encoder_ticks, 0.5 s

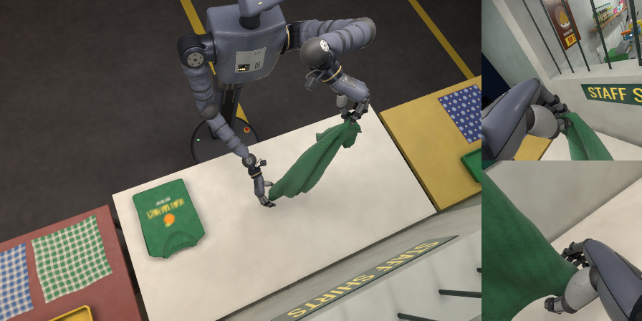R joints 13 -6 -29 61 -66 -14 147, 611 50 153, 52 75 -41, 82 -58 0, 74, tips 15 2 124, 21 91 125, 4 91 125, -13 91 121, -28 93 108. L joints 137 13 -93 73 64 -113 94, 578 128 862, 45 18 -88, -52 -74 -42, 0, tips 14 -35 125, 22 -50 126, 2 -49 126, -13 -47 122, -27 -49 109. Torso joints 931. Base. Camera 865 -364 1584, -31 19 -93, 27 96 11
2198,1983,1718,2746,1292,1888,3723,74,15,2,124,21,91,125,4,91,125,-13,91,121,-28,93,108,3603,2200,990,2874,2771,757,3116,0,14,-35,125,22,-50,126,2,-49,126,-13,-47,122,-27,-49,109,931,0,0,2048

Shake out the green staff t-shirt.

2197,1984,1717,2747,1293,1888,3721,72,15,5,124,21,88,125,4,88,125,-13,88,121,-28,90,109,3604,2200,990,2874,2771,756,3117,0,19,-73,106,18,-28,115,5,-37,119,-13,-47,122,-28,-49,109,931,0,0,2048
